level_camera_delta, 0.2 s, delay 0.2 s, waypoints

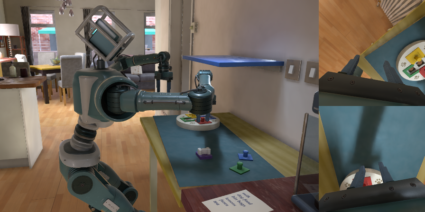R 213 370 1207, 0 100 0, -93 1 -37, 40. L 25 299 1561, 0 100 0, 74 0 -67, 70. Base. Camera 459, 0 24 97, 100 0 0

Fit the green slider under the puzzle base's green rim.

R520500400500492501500 L500499499500501500500 B500500500
